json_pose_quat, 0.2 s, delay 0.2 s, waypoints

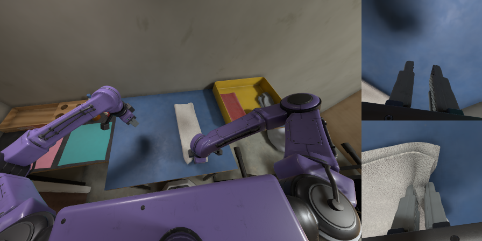R 284 -116 17, 6 0 -100, -100 2 -6, 14. L 473 185 141, 11 -13 -99, 76 65 0, 25. Base. Head -8 58. Camera 118 -9 673, 53 -7 -85, -14 -99 0
{"right": {"position": [0.284, -0.116, 0.017], "rotation": [0.020, -0.699, 0.714, -0.022], "gripper": 0.014}, "left": {"position": [0.473, 0.185, 0.141], "rotation": [0.078, 0.419, 0.904, -0.036], "gripper": 0.025}, "base": [0.000, 0.000, 0.000], "head": [-0.141, 1.011]}

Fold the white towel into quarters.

{"right": {"position": [0.294, -0.117, 0.037], "rotation": [0.014, -0.699, 0.715, -0.017], "gripper": 0.012}, "left": {"position": [0.474, 0.186, 0.141], "rotation": [0.078, 0.415, 0.906, -0.034]}, "base": [0.000, 0.000, 0.001]}
